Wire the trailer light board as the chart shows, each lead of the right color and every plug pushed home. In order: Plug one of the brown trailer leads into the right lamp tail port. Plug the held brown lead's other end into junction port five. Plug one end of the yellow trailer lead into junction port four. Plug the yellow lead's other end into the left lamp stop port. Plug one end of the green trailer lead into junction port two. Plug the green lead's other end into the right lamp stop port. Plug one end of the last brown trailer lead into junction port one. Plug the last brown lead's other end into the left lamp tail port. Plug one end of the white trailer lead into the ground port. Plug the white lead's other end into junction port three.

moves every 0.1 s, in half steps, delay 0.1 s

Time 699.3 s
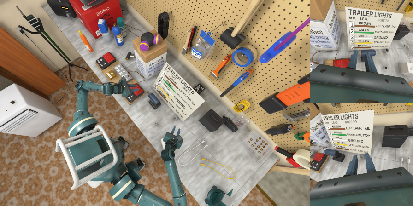C571 R540752288535557574591500458022e535724173 L473744360575558531539500408022e372752365

B502461498
B502461498
B502461499
B502461499
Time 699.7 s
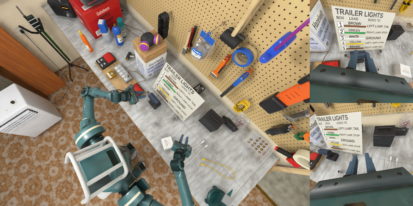C571 R553752275535557574590500457022e547724160 L486744347575558531538500408022e385752352

B501462499
B501462499
B502462499
B502464499
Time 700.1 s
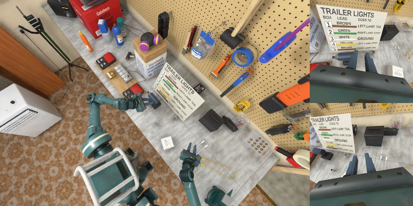C571 R564752262535557574590500457022e559725148 L498744335575558531538500407022e397752340

B502465499
B501466499
B501468499
B501470499
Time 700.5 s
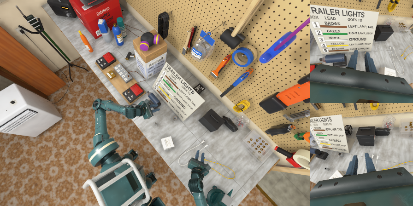C571 R575752251535557574590500457022e569725136 L509744323575558531538500407022e408752329

B502471499
B501473499
L500500500 B501476499
B501478499
